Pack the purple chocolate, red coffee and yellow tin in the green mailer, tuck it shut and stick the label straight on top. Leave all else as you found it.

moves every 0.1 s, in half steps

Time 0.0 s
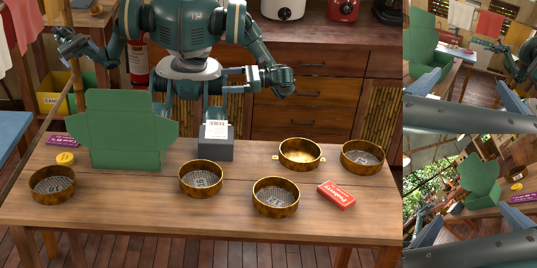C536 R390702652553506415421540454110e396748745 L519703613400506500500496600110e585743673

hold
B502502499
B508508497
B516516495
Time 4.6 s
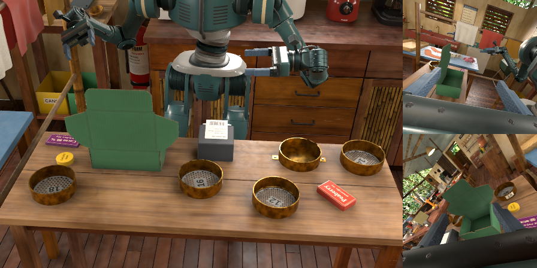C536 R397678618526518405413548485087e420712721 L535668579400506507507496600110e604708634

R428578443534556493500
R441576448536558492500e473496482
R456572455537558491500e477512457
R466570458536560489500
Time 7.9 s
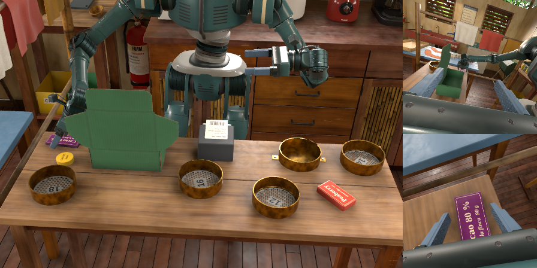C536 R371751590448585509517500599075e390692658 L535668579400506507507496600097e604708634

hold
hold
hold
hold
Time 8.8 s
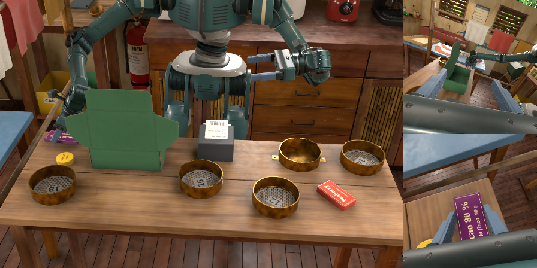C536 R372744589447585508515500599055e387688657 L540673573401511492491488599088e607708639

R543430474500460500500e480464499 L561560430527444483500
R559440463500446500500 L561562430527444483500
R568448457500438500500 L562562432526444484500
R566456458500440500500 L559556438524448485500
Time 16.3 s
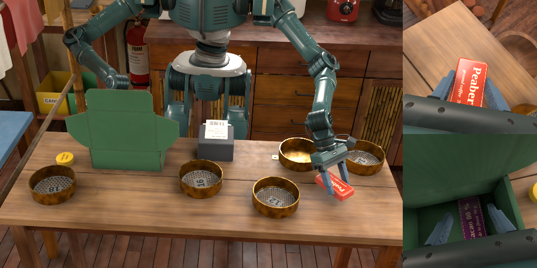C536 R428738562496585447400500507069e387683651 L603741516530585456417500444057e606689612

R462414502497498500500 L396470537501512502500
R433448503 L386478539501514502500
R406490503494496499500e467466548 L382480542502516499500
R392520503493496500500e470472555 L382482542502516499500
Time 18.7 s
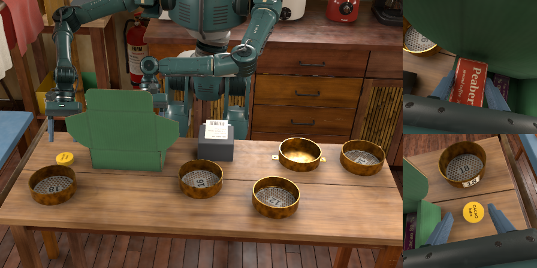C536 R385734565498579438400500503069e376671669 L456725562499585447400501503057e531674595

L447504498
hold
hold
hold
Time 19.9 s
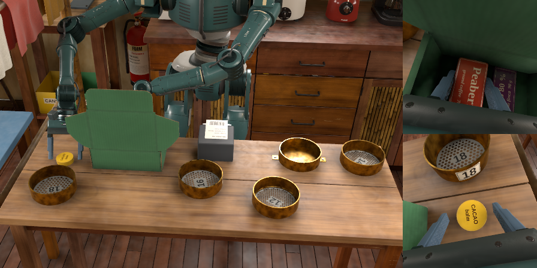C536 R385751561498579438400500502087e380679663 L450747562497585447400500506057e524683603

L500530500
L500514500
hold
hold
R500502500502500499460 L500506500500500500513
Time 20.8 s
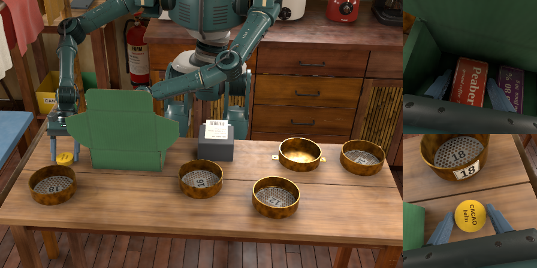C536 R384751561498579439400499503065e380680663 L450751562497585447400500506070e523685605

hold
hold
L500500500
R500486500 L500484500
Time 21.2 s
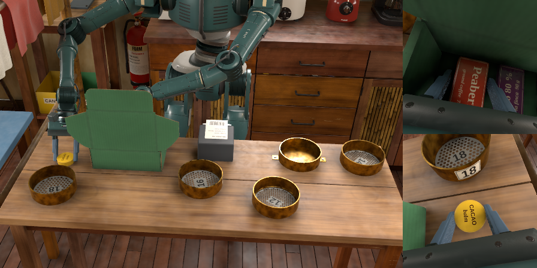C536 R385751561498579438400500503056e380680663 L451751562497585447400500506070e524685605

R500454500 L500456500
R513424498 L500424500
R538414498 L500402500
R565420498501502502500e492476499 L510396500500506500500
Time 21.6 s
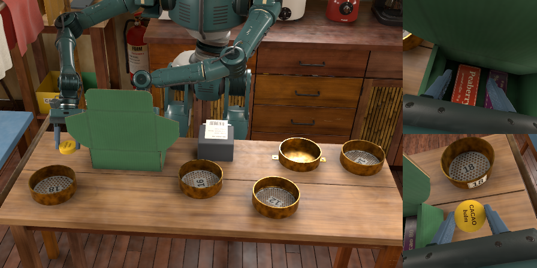C536 R390736560499579438400500503056e378675665 L450734562496585447400500507070e526679600

R588428499500504503500e498484487 L526398502502516499500
R604446502498504501500 L550412499502532499500
R615464507500504500500 L575432498502550499500
R620476511 L593448500500560497500
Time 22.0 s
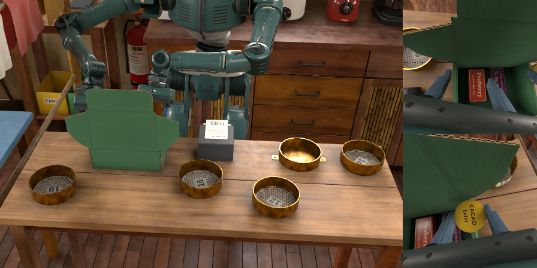C536 R413726561496579439400500506056e379675661 L463716562482585450406500534070e544671590

R620484513500502500500 L597454502502564499500
R592492513500502500500 L598454504502564499500
R546498506 L598454504502566499500
R511500502 L597454505502566499500
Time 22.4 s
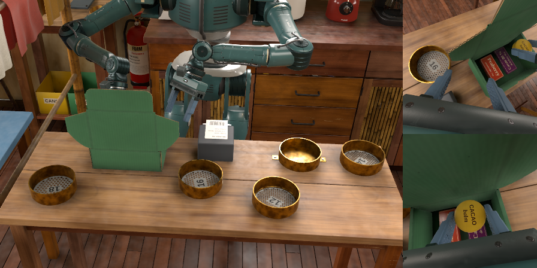C536 R429725563496579439400500507056e384680654 L483706562461585464432500573070e576665588

R500500500 L598454504502566499500
L578462503500550500500
L540480501501526502500
hold
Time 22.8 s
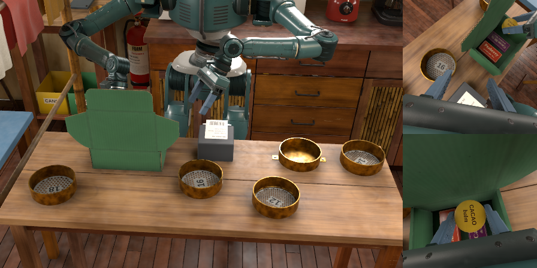C536 R429725563496579439400500506056e384680654 L496700563452584476455500589070e595660594

hold
hold
hold
hold
L500502500
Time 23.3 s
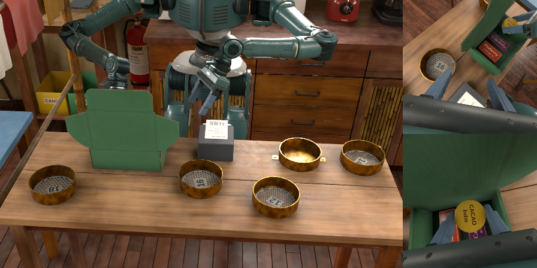C536 R429725563496579439400500506056e384680654 L496700563452585477456500590070e595660594

hold
L503502500
hold
L500500500
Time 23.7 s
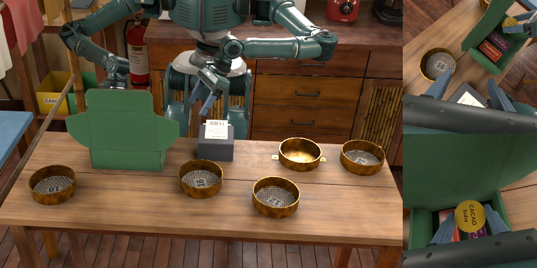C536 R429725563496579439400500506056e384680654 L496700563452585477456500590070e595661594

R500504500
R500530497
R501560494500502500500
R501574494
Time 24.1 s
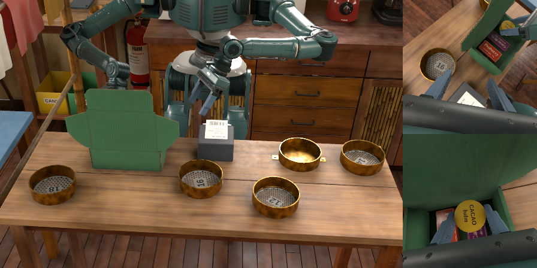C536 R429731563496579439400500507056e385682654 L496700563452585477456500590070e595661594

R499572496
R500562497e512520499 L500500500
R500550497499502498500e510514497
R500538497
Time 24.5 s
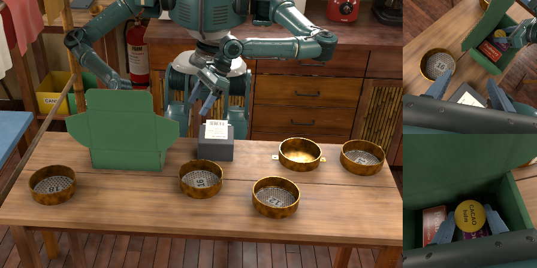C536 R429743562495579439400500507056e388687654 L496700563452585477456500590070e595661594

R500528500500500500500
R498514501
hold
R500500500
hold
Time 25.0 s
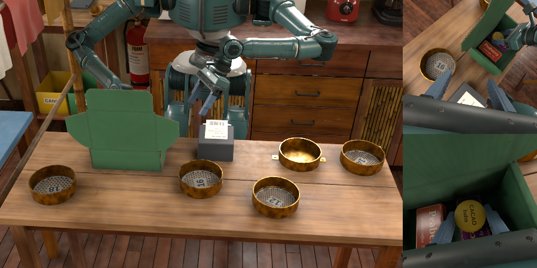C536 R429748562495579439400500508056e389689654 L496700563452585477456500590070e595661594

R500500500500500500513 L500500500499500498466
hold
L500500500500500500500
L500500500
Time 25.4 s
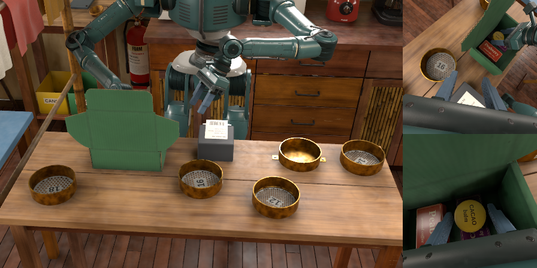C536 R429748562495579439400500508069e389689654 L496700563453585476456500590049e595660594

hold
hold
R500496500 L497498495500504497500
R500470500 L478488476501522492500
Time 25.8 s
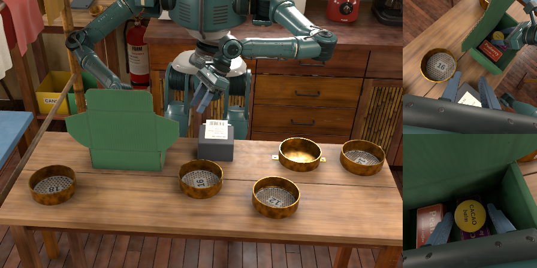C536 R429747562495579439400500508069e389688654 L496700562453586478458500591036e595660593

R500436500 L460476454504544485500
R498410501 L450468443503554480500
R497396500501496502500 L449472445503554480500
R488392501504478502500 L453492457501546484500
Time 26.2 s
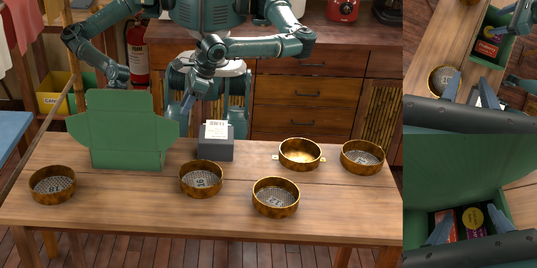C536 R428728562496579439400499505069e385682654 L485694551460591498495500600036e576655587

R477400502506460505500 L461516469500532490500
R467416501509446506500 L476518483499516496500
R465430503510436507500
R461438503510434507500
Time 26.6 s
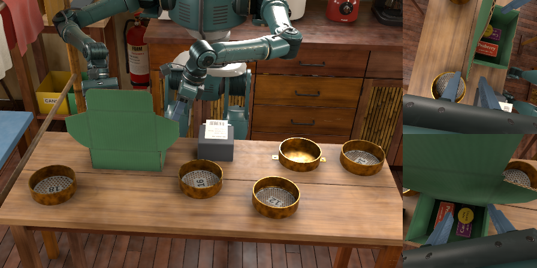C536 R421711562515583446406495466069e379670657 L481697548462593503506500600036e565655585

R460438502510432507500
R457442498510432507500
R457448494510432507500
R455456488510432507500
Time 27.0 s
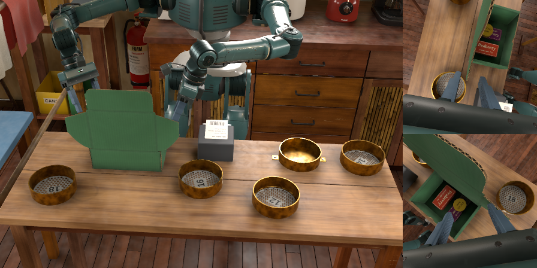C536 R411699561532588465433495426069e379664654 L481697548462593502506500600036e566655585

R452462480509430509500
R450472474507434507500
R451480469507438507500
R459498470507444507500
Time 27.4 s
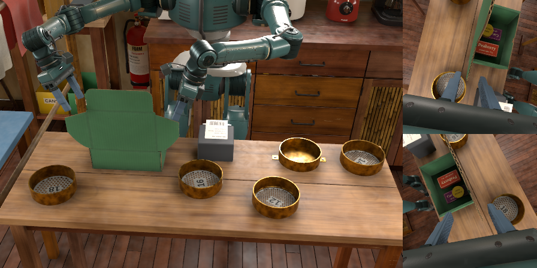C536 R401693556539591487474497404069e387659638 L481697548462593502506500600036e566655585

R473520472507454507500
R486528480505470507500
R494516492501486504500
L500500500
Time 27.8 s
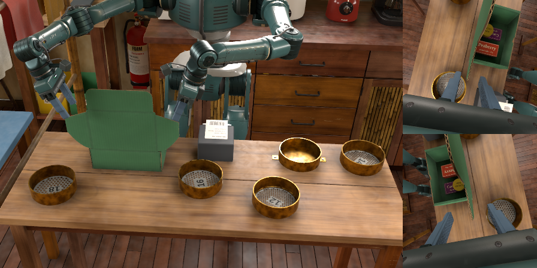C536 R398696553538592497493500400069e397655626 L481697548462593502506500600036e566655585

R497502500
hold
hold
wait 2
L498498501
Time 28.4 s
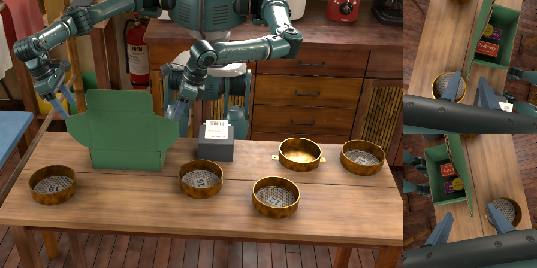C536 R398697553538593497492500400069e397655626 L481697548462593502506500600036e566655585

hold
hold
R500502500500500500465 L497502500
R501518502500502500500 L490514500499502498500
R504534502500504500500 L481528501499504498500
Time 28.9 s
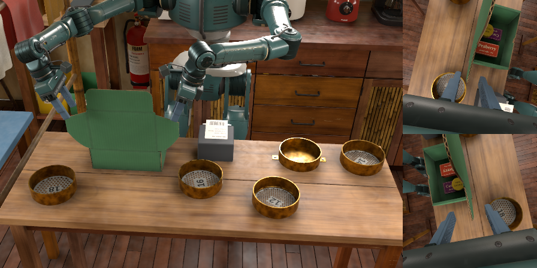C536 R398699553537593496491500400054e397656626 L479699548463593502507500600036e565655585

R508546501 L475538503
R512548499500504500500 L475542503500502500500
R516550498 L477546502
R519548499 L481546501
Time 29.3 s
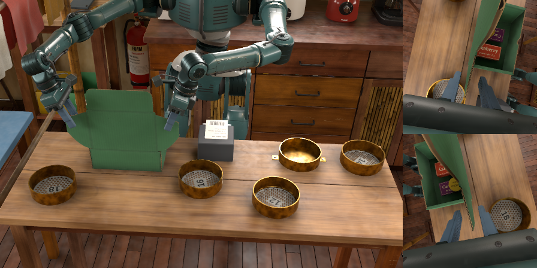C536 R401709553537593496489500401034e396661628 L474708549463593503508500600036e560659586

R513530498 L488530501
R504512499 L496510501
R500500500
hold
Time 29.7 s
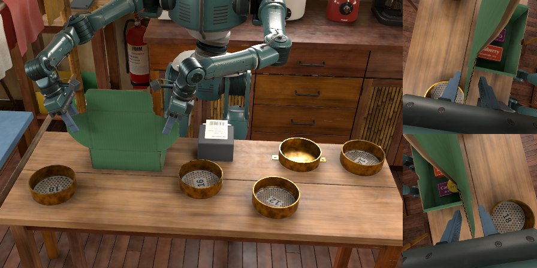C536 R402712553537593496489500401034e396663628 L473710549463593503508500600036e558661586

R500498500500500500466 L500500500500500500464
hold
hold
R500500500
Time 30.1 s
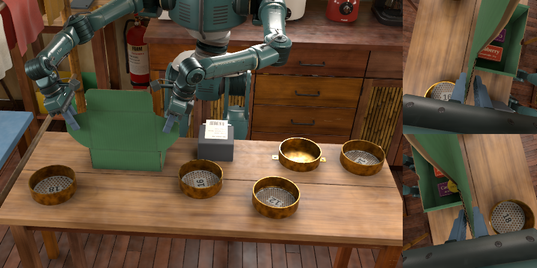C536 R402712553537593496489500401010e396663628 L473710549463593503508500600012e558661586

hold
hold
R498500501502502499500 L500500500500498500500
R501500504503516500500 L501500504500486500500
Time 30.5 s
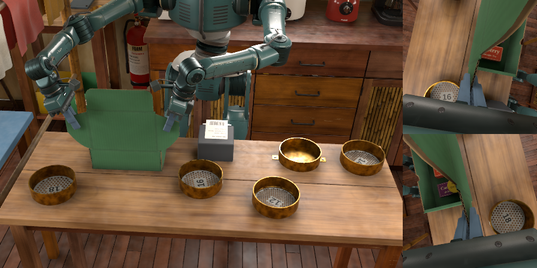C536 R402712553537593495488500401002e396663628 L473710549463593503506500600002e558661586

R500500510503532500500 L500500510498468501500
R503502518501552502500 L497500517498448501500
R505500521503568500500 L495500521500432503500
R511502522504580502500 L492500523500422503500
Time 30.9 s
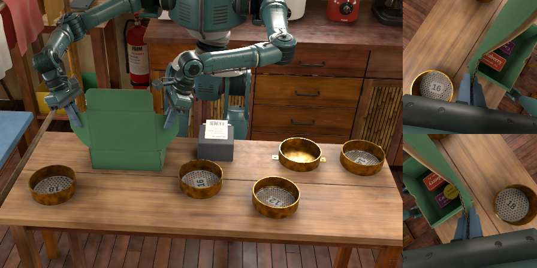C536 R403712556533592480449499414002e387666639 L473710553465593487465500594002e562660586

R512502521504586502500 L489500523500418503500
R515502518504586502500 L483500522498416501500
R519500516504586499500 L481500518498414501500
R521500512504586499500 L478500513498416501500
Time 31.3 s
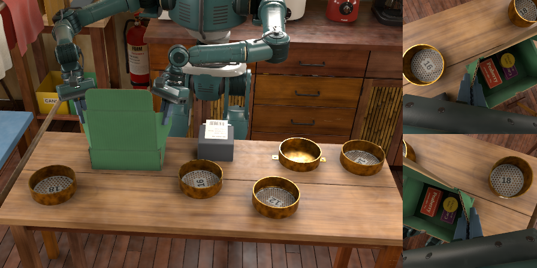C536 R407712559517592466412499453002e381666650 L470710557477593471422500563002e557658586

R521500509503582500500 L477498509498420501500
R520500503503574500500e505494487 L479498505498426501500
R518500502503564500500 L482498503498436501500
R515502504499552498500 L485500506494448502500
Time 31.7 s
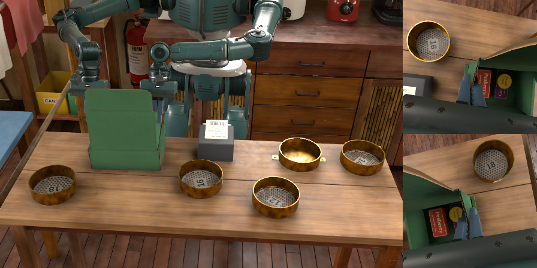C536 R411712560496592462400500510002e381666649 L465711558496593463400500509002e544658588

R513506511494538499500 L490504510490462503500
R508512521492520499500 L495510521487480502500
R505518531489508498500 L499516530485494503500
R504526534487502499500 L501524536486500505500
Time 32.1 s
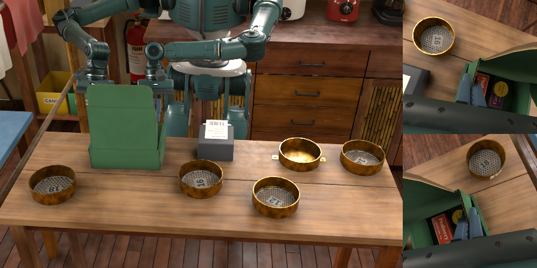C536 R413713565492588452403503522002e380667653 L464712563500588452400498496002e539659589

R504532537487500499500 L502532538487502506500
R503540535490496500500 L502538538489504505500
R501544533493494500500 L503542535488506504500
R501546529491494504500 L504544529478508503500
